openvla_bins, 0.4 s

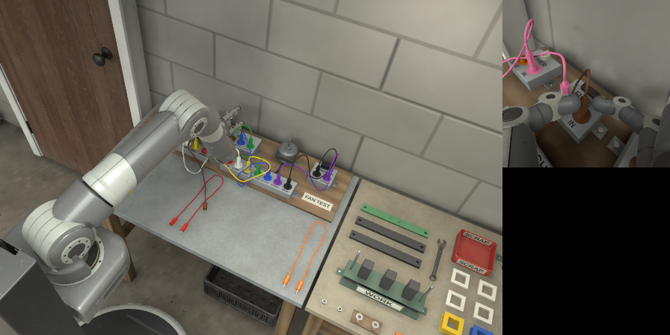R -163 -180 1702, -23 -45 86, 97 -20 15, 13, tips 0 -19 158, 30 118 163, 0 17 160, -30 123 158. Base. Camera 1289, 6 -64 -77

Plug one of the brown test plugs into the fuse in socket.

129 123 127 128 128 128 25 128 128 128 128 131 126 128 126 128 128 128 128 128 128 128
